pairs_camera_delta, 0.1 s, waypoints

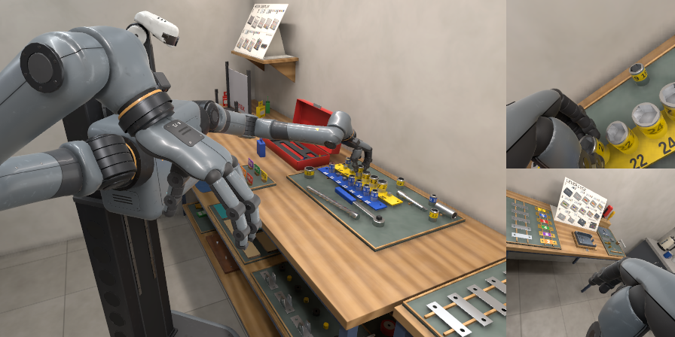R -57 62 470, 2 91 42, 93 14 -33, 96, tips 17 -13 122, 29 106 123, 6 107 125, -18 107 121. L 408 -2 1383, 4 90 43, -88 24 -41, 18, tips 16 -30 123, 25 -63 125, 6 -66 124, -13 -42 57. Base. Camera 1453, -2 -91 -42

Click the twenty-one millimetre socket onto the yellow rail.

R: position x=+0 y=+0 z=+1 rotation rx=+0.1 ry=-0.1 rz=-0.3 | L: position x=+0 y=+22 z=+10 rotation rx=+0.0 ry=-0.1 rz=+0.1 grip=-14 thumb thumb_x=+9 thumb_y=-48 thumb_z=-29 index index_x=-2 index_y=+28 index_z=-13 middle middle_x=+0 middle_y=+27 middle_z=-14 ring ring_x=+0 ring_y=+0 ring_z=+0
